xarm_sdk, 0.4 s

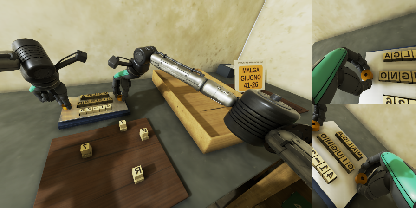R 722 10 42, -7 12 -99, 83 55 1, 22, tips 14 28 124, 24 65 125, 6 64 125, -10 40 61, -21 39 55. L 680 203 45, 9 -10 -99, -77 -64 0, 22, tips 15 -28 124, 24 -64 126, 6 -65 125, -9 -40 58, -21 -40 53. Base. Head -13 14. Camera 259 -21 329, 79 -22 -58, -21 -97 8
right.set_servo_cartesian([721.7, 9.6, 42.2, 179.4, -8.0, 123.5])
right.set_gripper_position(192)
right.move_thumb(13.9, 27.6, 123.7)
right.move_index(24.0, 64.9, 124.8)
right.move_middle(5.9, 63.9, 124.9)
right.move_ring(-9.9, 39.7, 60.6)
right.move_little(-21.2, 39.5, 54.6)
left.set_servo_cartesian([679.8, 203.4, 45.2, -179.9, -7.8, -50.1])
left.set_gripper_position(191)
left.move_thumb(15.5, -27.9, 124.1)
left.move_index(23.9, -64.1, 125.5)
left.move_middle(6.4, -64.6, 124.9)
left.move_ring(-9.5, -40.4, 58.2)
left.move_little(-21.2, -40.1, 53.0)
base.move(0.0, 0.0, 0.0)
head.move(-13.2, 14.0)

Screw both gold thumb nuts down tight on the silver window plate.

right.set_servo_cartesian([719.4, 11.1, 43.1, 180.0, -8.7, 78.3])
right.set_gripper_position(58)
right.move_thumb(18.3, 54.0, 114.7)
right.move_index(22.2, 50.9, 120.9)
right.move_middle(5.9, 49.8, 119.9)
right.move_ring(-9.9, 40.9, 56.6)
right.move_little(-21.3, 40.6, 52.0)
left.set_servo_cartesian([680.0, 204.7, 44.5, -180.4, -8.0, -94.2])
left.set_gripper_position(53)
left.move_thumb(18.5, -55.5, 114.1)
left.move_index(21.9, -48.8, 120.4)
left.move_middle(5.2, -52.2, 119.7)
left.move_ring(-10.5, -42.0, 56.4)
left.move_little(-21.2, -41.1, 51.0)
head.move(-13.3, 14.0)
